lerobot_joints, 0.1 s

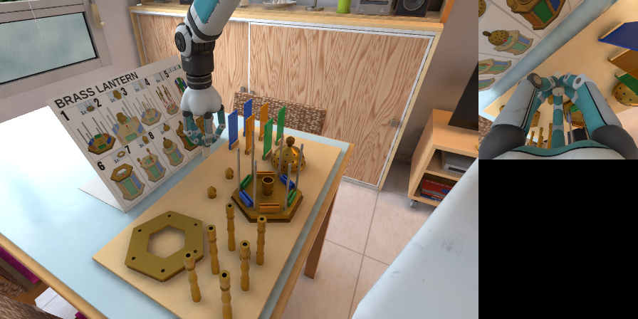R joints 0 51 81 0 48 162, 692 -2 112, 1 0 -100, -95 -31 -1, 16, tips 0 -14 147, 14 -5 147, 10 13 147, -11 14 147, -15 -5 146. Torso joints 693. Camera 146 329 488, 63 -52 -58, -64 -77 -1
{"j1.pos": 0.2, "j2.pos": 50.8, "j3.pos": 80.7, "j4.pos": 0.0, "j5.pos": 48.0, "j6.pos": 161.7, "grip.pos": 10, "thumb_x.pos": 0.0, "thumb_y.pos": -14.2, "thumb_z.pos": 146.8, "index_x.pos": 13.7, "index_y.pos": -4.6, "index_z.pos": 146.9, "middle_x.pos": 9.9, "middle_y.pos": 13.4, "middle_z.pos": 146.7, "ring_x.pos": -10.9, "ring_y.pos": 14.2, "ring_z.pos": 146.8, "little_x.pos": -15.4, "little_y.pos": -5.2, "little_z.pos": 146.3, "t1.pos": 693.3}

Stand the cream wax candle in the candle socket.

{"j1.pos": 1.0, "j2.pos": 41.4, "j3.pos": 90.8, "j4.pos": 0.0, "j5.pos": 47.6, "j6.pos": 161.0, "grip.pos": 1, "thumb_x.pos": 0.0, "thumb_y.pos": -5.2, "thumb_z.pos": 142.1, "index_x.pos": 1.1, "index_y.pos": -0.2, "index_z.pos": 139.6, "middle_x.pos": 2.2, "middle_y.pos": 3.0, "middle_z.pos": 139.7, "ring_x.pos": -2.7, "ring_y.pos": 3.4, "ring_z.pos": 139.8, "little_x.pos": -3.6, "little_y.pos": -1.3, "little_z.pos": 140.0, "t1.pos": 693.3}
